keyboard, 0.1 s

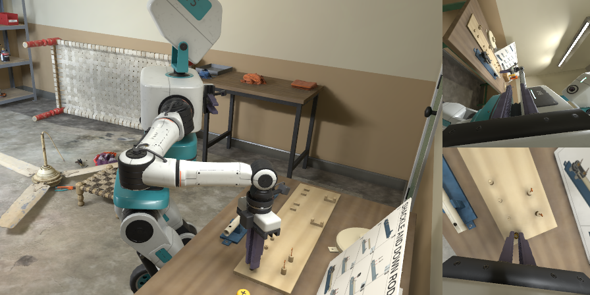R 126 663 824, 0 100 0, 49 0 -87, 12. L 3 462 1540, 22 0 -97, -1 -100 -1, 24. Base. Camera 701, 2 38 92, 100 -6 0

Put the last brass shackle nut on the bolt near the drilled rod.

R> d2 r7 w5 q9 x12
